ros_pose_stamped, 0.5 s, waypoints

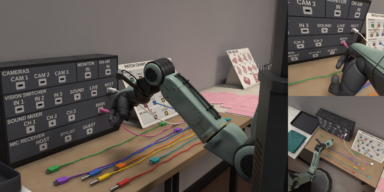R 311 493 894, -15 44 -88, 93 37 3, 11, tips 22 35 128, 23 77 131, 8 53 89, -13 48 80. Base. Camera -597 243 1205, 96 15 -22, 16 -99 0
pose: {position: {x: 0.3115, y: 0.4934, z: 0.8944}, orientation: {x: -0.540, y: -0.806, z: -0.148, w: 0.190}}
gripper: {position: 0.0107}
thumb: {thumb_x: 0.0217, thumb_y: 0.0352, thumb_z: 0.1282}
index: {index_x: 0.0233, index_y: 0.0771, index_z: 0.1308}
middle: {middle_x: 0.0082, middle_y: 0.0528, middle_z: 0.0891}
ring: {ring_x: -0.0134, ring_y: 0.0483, ring_z: 0.0796}
base: {forward: 0.0000, left: 0.0000, turn_left: 0.000}

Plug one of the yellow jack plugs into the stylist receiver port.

pose: {position: {x: 0.2325, y: 0.4814, z: 0.8176}, orientation: {x: -0.371, y: -0.895, z: -0.112, w: 0.218}}
gripper: {position: 0.0112}
thumb: {thumb_x: 0.0211, thumb_y: 0.0354, thumb_z: 0.1281}
index: {index_x: 0.0231, index_y: 0.0772, index_z: 0.1307}
middle: {middle_x: 0.0082, middle_y: 0.0529, middle_z: 0.0893}
ring: {ring_x: -0.0133, ring_y: 0.0483, ring_z: 0.0799}
